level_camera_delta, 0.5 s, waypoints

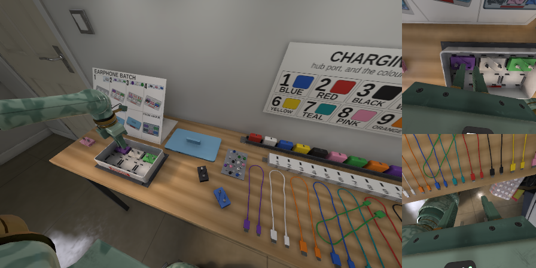R 476 327 -54, 1 100 1, 94 0 -34, 56. L -345 440 384, -1 100 0, 85 1 -53, 18. Base. Camera 1258, 0 70 71, 100 0 0

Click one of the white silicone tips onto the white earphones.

R500500500 L595470482500495500505
